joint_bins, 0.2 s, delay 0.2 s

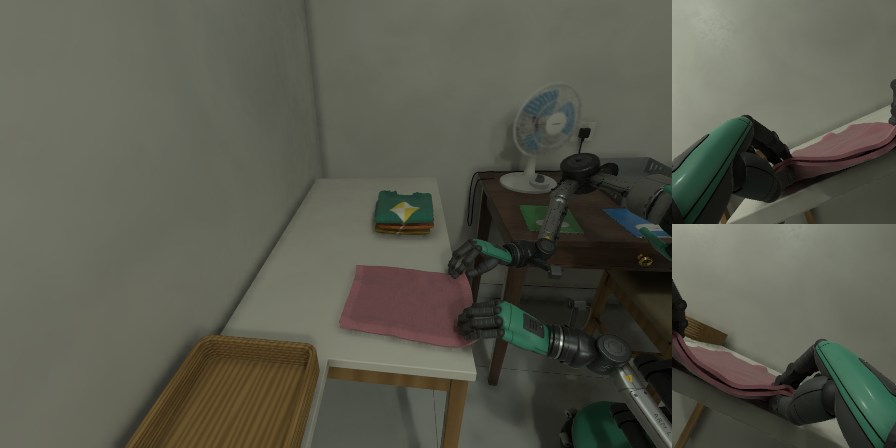R joints 119 72 -119 133 -33 -52 126, 612 -156 25, 78 30 -55, 58 0 82, 1, tips 16 35 125, 23 50 126, 5 52 126, -12 46 122, -27 49 109. L joints 57 36 -56 127 -31 -58 80, 611 11 29, 78 -30 -54, -57 -1 -82, 2, tips 16 -41 123, 21 -58 125, 4 -58 125, -13 -53 122, -28 -55 109. Torso joints 69. Base. Camera 744 539 553, 20 -85 -48, -98 -18 -9

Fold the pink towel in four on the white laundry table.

140 131 133 130 160 137 111 0 128 128 128 128 128 128 128 128 128 128 128 128 128 128 128 139 126 133 129 157 119 114 0 128 128 128 128 128 128 128 128 128 128 129 128 128 128 128 128 128 128 128
